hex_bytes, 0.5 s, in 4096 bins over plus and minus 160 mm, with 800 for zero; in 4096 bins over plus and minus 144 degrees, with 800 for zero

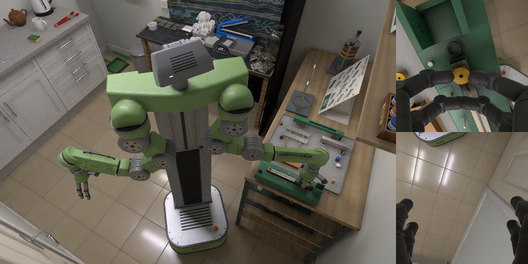R -594 1198 616, 0 100 0, -14 0 -99, 126, tips 18 -74 147, 18 74 147, -18 74 147, -18 -74 147. L 513 1268 638, 0 100 -1, -78 0 -63, 14, tips 18 13 131, 18 -17 130, -18 -5 129, -18 5 129. Base. Camera 1341, -3 79 62, 100 4 0

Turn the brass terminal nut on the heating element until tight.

800800800800800800000800800800800800800800800800800800800800800800800800800DAC80797594080060A9CC8006449DC8009C19DD800800800
